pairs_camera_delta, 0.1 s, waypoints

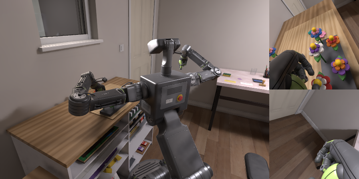R 425 -191 1471, -1 92 40, 17 -39 91, 19, tips 17 23 106, 17 71 108, 6 43 74, -10 40 66, -21 39 60. L -228 63 1131, 13 92 38, -21 40 -89, 9, tips 18 -30 106, 18 -64 107, 6 -43 74, -10 -40 66, -21 -39 59. Base. Camera 637, 1 -92 -40

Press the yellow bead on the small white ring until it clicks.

R: position x=+0 y=+0 z=+0 rotation rx=+0.0 ry=+0.4 rz=+0.2 grip=+1 thumb thumb_x=-1 thumb_y=+0 thumb_z=+1 index index_x=+1 index_y=-1 index_z=+0 middle middle_x=+0 middle_y=+0 middle_z=-1 ring ring_x=+0 ring_y=+0 ring_z=+0 little little_x=+0 little_y=+0 little_z=+0 | L: position x=+0 y=+0 z=+0 rotation rx=-0.2 ry=-0.2 rz=-0.3 grip=-6 thumb thumb_x=-1 thumb_y=-5 thumb_z=+0 index index_x=+0 index_y=+4 index_z=+0 middle middle_x=+0 middle_y=+0 middle_z=+0 ring ring_x=+0 ring_y=+0 ring_z=-1 little little_x=+0 little_y=+0 little_z=+0 | base forward=+0 left=+0 turn_left=+0.0
